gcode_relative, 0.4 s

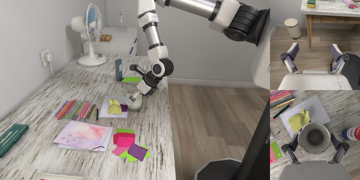R 373 -507 49, 23 -54 -81, -92 -39 0, 95. L 490 340 47, 57 -72 -40, -77 -64 5, 96. Camera 820 61 503, -54 -68 -49, -78 62 1

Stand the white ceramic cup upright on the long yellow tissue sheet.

T1 G91 G1 X0.2 Y0.3 Z0.3 A0.0 B0.0 C0.0 S54.3
